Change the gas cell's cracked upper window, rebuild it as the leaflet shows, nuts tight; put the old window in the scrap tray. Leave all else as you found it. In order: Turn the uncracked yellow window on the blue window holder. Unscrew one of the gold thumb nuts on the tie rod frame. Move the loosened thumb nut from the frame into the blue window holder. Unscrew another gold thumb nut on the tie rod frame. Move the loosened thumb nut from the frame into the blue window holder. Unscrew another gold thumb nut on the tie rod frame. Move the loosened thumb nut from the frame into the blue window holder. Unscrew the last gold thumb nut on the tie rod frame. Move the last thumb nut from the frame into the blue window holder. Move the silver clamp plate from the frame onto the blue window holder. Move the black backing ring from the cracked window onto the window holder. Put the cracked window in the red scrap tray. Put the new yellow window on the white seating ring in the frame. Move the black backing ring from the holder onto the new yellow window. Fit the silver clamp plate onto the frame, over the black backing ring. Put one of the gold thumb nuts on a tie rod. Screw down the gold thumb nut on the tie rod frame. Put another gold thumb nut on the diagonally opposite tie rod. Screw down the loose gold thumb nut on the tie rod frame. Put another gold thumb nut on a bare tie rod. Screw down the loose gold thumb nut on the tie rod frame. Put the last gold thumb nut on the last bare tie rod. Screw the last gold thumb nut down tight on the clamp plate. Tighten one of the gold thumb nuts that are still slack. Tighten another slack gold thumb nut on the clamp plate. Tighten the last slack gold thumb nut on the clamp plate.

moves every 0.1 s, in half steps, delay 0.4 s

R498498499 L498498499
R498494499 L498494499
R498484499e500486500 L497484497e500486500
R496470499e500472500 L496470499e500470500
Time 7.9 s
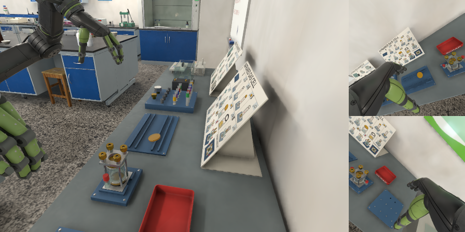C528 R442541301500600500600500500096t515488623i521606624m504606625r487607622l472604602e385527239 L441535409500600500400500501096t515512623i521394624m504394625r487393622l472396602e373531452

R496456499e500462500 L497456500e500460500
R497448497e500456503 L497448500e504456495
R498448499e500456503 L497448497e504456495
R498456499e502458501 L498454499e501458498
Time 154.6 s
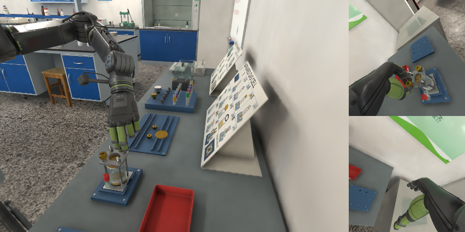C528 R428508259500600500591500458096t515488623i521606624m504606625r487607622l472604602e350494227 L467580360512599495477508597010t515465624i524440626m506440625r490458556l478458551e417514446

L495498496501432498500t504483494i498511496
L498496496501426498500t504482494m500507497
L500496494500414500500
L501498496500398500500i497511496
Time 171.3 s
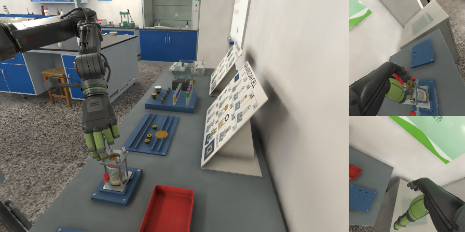C528 R428508259500600500591500458096t515488623i521606624m504606625r487607622l472604602e350493226 L456579352512599494481508598025t515474625i524433626m506433625r490460566l478461560e419514445

L498498499498594499500
L500496497497606500500
L500498497500610500500e556506398
L500500497501610498500
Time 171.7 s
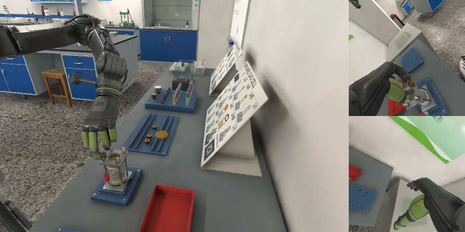C528 R428508259500600500591500458096t515488623i521606624m504606625r487607622l472604602e350493226 L456579352508599489527508596025t515474625i524433626m506433625r490460566l478461560e424518439

L500500497501612498500e542496381
L500502497501612498500
L500502497503610497500t500497500i500503500m500503500
L498504499503586497500t500495500i500506500m500505500e511498423
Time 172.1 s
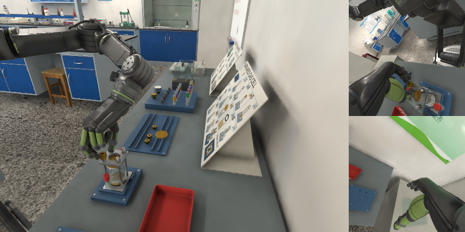C528 R428508259500600500591500458096t515488623i521606624m504606625r487607622l472604602e350493226 L456579351499599485582510557025t515474625i524433626m506433625r490460566l478461560e433520426

L498502499504552498500t500495500m500505500
L499500502504526498500t500495500i500506500m500506500
Lt500495500i500501500m500506500
Lt500498500
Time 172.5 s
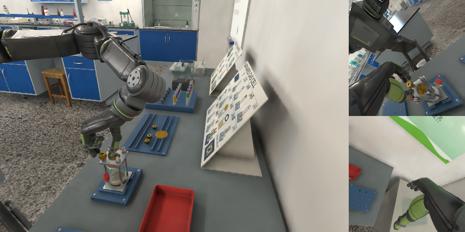C528 R428508259500600500591500458096t515488623i521606624m504606625r487607622l472604602e350493226 L456580351487599490595509470022t515472625i524435626m506435626r490460566l478461560e441520400

Lt500494498i499504498m500502498l501500499
L500500503498498499500t501491497i499506498m500503497r500500497l501500497
L500500503498480499500t501491497m500504497
L499498504500456500500t501490497i499506499m500505498r500500497
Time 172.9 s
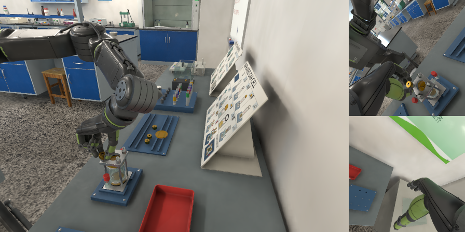C528 R428508259500600500591500458096t515488623i521606624m504606625r487607622l472604602e350493226 L456580351486599494588509454013t515468625i524439626m506441626r490460566l478461560e441520397

L498498506500426500500t502489496i499507498m500507497r500500497l501500498e495502551
L498498506500400500500t503487496i499508498l501500498
L496498507500386500500t503486495i498508497m499508496r500500497l500500498e474500607
Re504504501 L495498506500382500500t503485495i498509497m499509496r500500497l500500498e462496615
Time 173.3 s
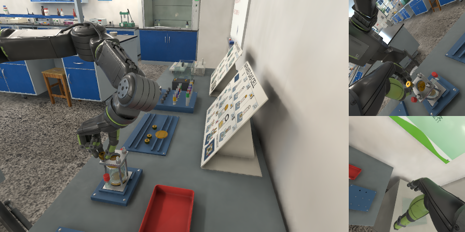C528 R428508259500600500591500458096t515488623i521606624m504606625r487607622l472604602e350493226 L456580351488599492593509464012t515466624i524440625m506440625r490460563l479461557e441520398

L496498505500382500500l500500498e450496616
L495498503500382500500m500508497r500499497l500499498
L496496502498394499500t504485495l500499498
L496498502498412499500e455486561
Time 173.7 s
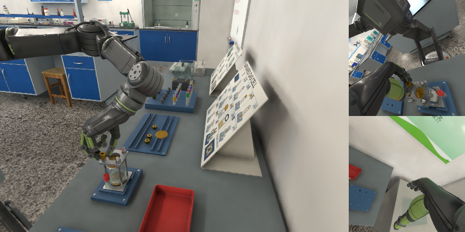C528 R428508259501600500591499458096t515488623i521606624m504606625r487607622l472604602e350493226 L456581351498599487588508547010t514466624i524440626m506441625r490460560l479461554e435520422

L496498502498420499500
L497498500498428499500r499499499l500499499e472478529
L497498500498438499500
L497498500498444499500e488496511
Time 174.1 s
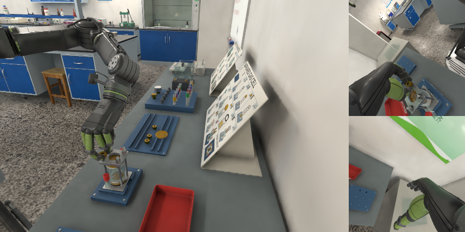C528 R428508259500600500591500458096t515488623i521606624m504606625r487607622l472604602e350493226 L456581352507599490530508595010t515465624i524440626m506441625r491459557l479460552e424518440

L496498499500446500500r500498499e492512512
L496498499500444500500e499522504
L497498497500440500500
L497498497500436500500
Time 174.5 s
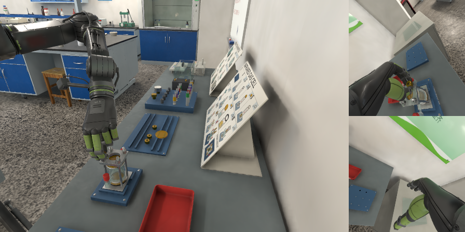C528 R428508259500600500591500458096t515488623i521606624m504606625r487607622l472604602e351493226 L456581352512599494482508598010t516466624i524440626m506441625r490459556l478459551e419515445

L497498497498434499500
L498498496498424499500
L498498496500412500500
L501498496500402500500
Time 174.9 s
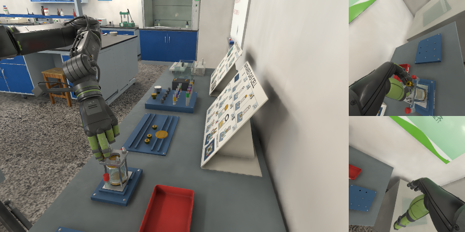C528 R428508259500600500591500458096t515488623i521606624m504606625r487607622l472604602e351493226 L455581352513599500441507581010t516466624i524440626m506441625r490457556l478459551e420518444

L501498496503392500500
L501498496503384500500e557498364
L500500497502382501500e540472362
L501500498502382501500e522442371
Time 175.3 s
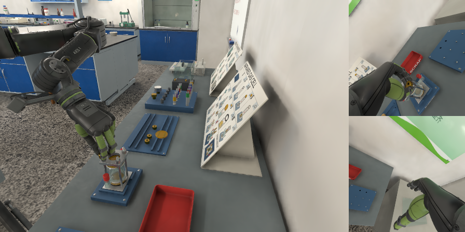C528 R428508259500600500591500458096t515488623i521606624m504606625r487607622l472604602e351493226 L455581352511599506408508539010t516466624i524440626m506442625r490457556l478459551e427519436

L503498500504382501500e507428379
L502498501504382501500e495436395
L503498503502380501500e491460421
L503498503500390500500e495488448
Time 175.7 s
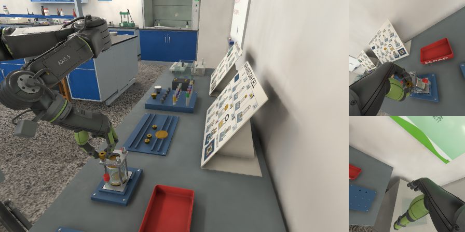C528 R428508259500600500591500458096t515488623i521606624m504606625r487607622l472604602e351494227 L455581351502599513410508456010t515466624i524441625m506442625r490457556l478459551e439517410

L503498503500412500500
L502498504499438502500t502490497i499505498m500504498e500506484
L500498503497466500500t500498500i500501500m500501500
L500498503497488500500t500502500i500498500m500498500
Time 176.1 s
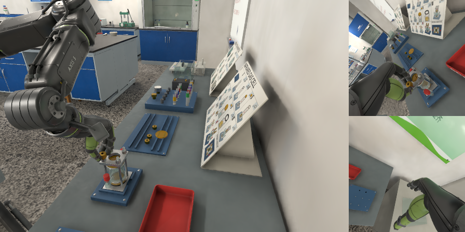C528 R428508258500600500591500458096t515488623i521606624m504606625r487607622l472604602e350493226 L456580351490599511486509401010t515466624i524441625m506442625r490457556l478459551e439504386

Lt501503500i500496500m500496500
Lt501505500i500492500m500493500r500501501l500501501
Lt501506500m500493500r500501502l501502503
Lt500503500i500496500m500496500r500501505l501502505
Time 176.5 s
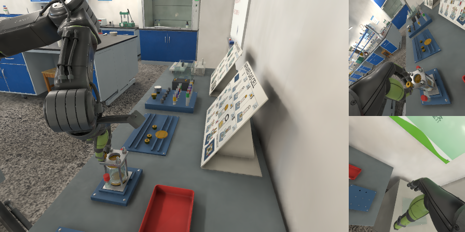C528 R428508259500600500591500458096t515488623i521606624m504606625r487607622l472604602e350493226 L456580351488599508514509401012t514468624i524441626m506441625r490457556l478459551e439505384

L497496500500508500500r500501504l500501504
L496494499500530500500t500499500r500501506
L496492499500556500500r500501505l500500502
L496490499498584499500r500501505e491468511
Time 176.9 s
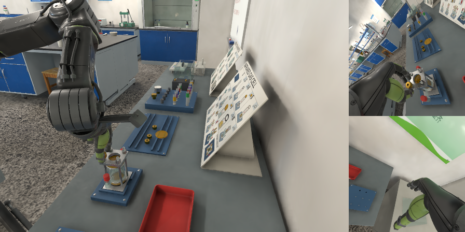C528 R428508259500600500591500458096t515488623i521606624m504606625r487607622l472604602e350493226 L456580351487599507515509401025t515474624i524433626m506434625r490458557l479460553e439505385

L494492500498602499500r500500502l501500502e489460525
L495494503500608500500r500500501e490468539
L496496502500610500500l500500502
L496500502500610500500e496500581
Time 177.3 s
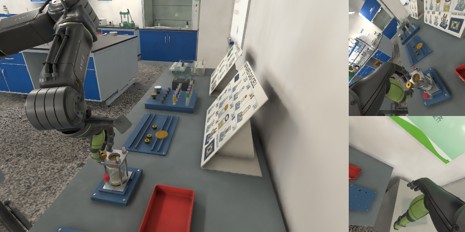C528 R428508259500600500591500458096t515488623i521606624m504606625r487607622l472604602e350493226 L456580351490599510484509402025t515473624i524433625m506433625r490460564l478461557e439503385

L495500503499610502500e498534612
L496498505497608500500e489554636
L498498506498608499500e472564645
L498498506498610499500
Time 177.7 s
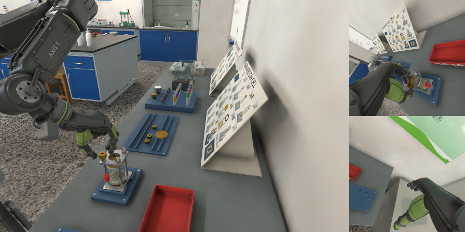C528 R428508259500600500591500458096t515488623i521606624m504606625r487607622l472604602e350493226 L455579351501599514417508445025t515473624i524433625m506433625r490460566l479461559e436496394

L500498506498604499500
L499498504498590499500
L500498503497578500500
L500498503499570502500e469502539
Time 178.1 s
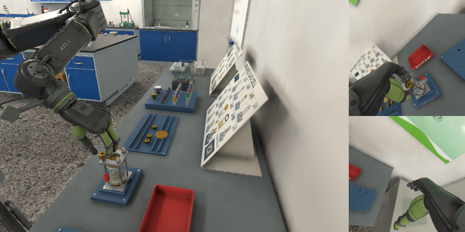C528 R428508259500600500591500458096t515488623i521606624m504606625r487607622l472604602e350493226 L455579351511599508407507535025t515473624i524433625m506433625r490460566l478461559e430507429

L503498503499558502500
L503498503497552500500
L502498501497550500500e495510509
L502496501500550500500e503526503
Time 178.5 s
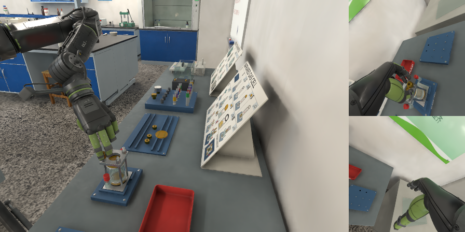C528 R428508259500600500591500458096t515488623i521606624m504606625r487607622l472604602e351493226 L455579351513599500445507583025t515473624i524433625m506433625r490460566l478461559e420511443

L500498503500554500500e510534495
L499498502500558500500
L500498500498560499500
L498498499498566499500
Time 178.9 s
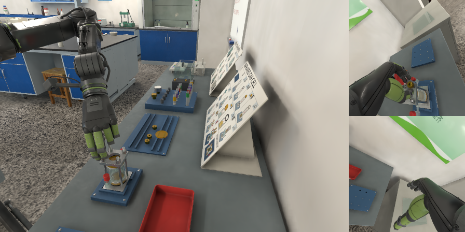C528 R428508259500600500591500458096t515488623i521606624m504606625r487607622l472604602e351493226 L456579351512599494480508598025t515473624i524433625m506433625r490460566l478461559e419513445

L498498499500584500500
L500498497500600500500
L500498497500608500500
L500498497500612500500e555508394
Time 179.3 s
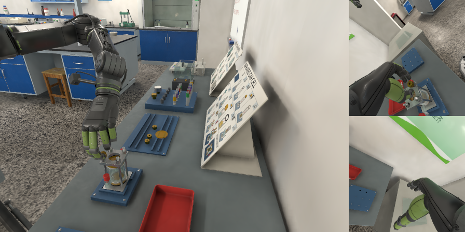C528 R428508259500600500591500458096t515488623i521606624m504606625r487607622l472604602e351493226 L456579352508599489525509596025t515473624i524433625m506433625r490460566l478461559e423517441

L500500497500612500500
L500502497501612498500e537500384
L498506499501612498500
L498502499503604497500t500495500i499505500m500505500e517492401
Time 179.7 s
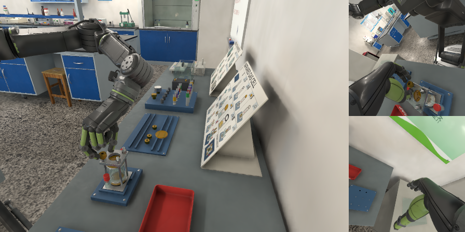C528 R428508259500600500591500458096t515488623i521606624m504606625r487607622l472604602e350493226 L456579351498599485586510550025t515473624i524433625m506433625r490460566l478461559e434520423

L498500499503572497500
L500500500503540497500i500505500m500505500
Lt500496500i500505500m500505500
L500500503501506498500t500496500i500505500m500505500
